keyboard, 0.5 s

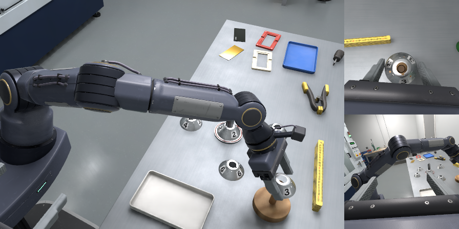R -230 467 294, 38 7 92, 91 16 -39, 110. L 276 681 446, 49 82 -28, -50 0 -87, 73. Camera 798, 1 71 70, 100 -1 0

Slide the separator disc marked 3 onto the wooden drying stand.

L> f58 x2
